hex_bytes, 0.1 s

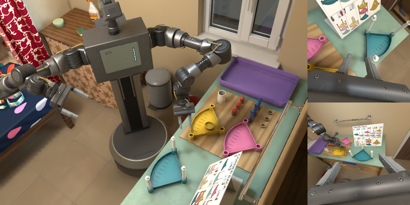R -424 914 818, 82 53 -20, -24 0 -97, 110. L 51 1224 900, 4 82 -56, -100 0 -7, 40. Base. Camera 1444, -7 75 66, 100 10 0

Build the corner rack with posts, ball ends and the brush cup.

8008008008008008000007E56D37F480A8017F0A39800800800
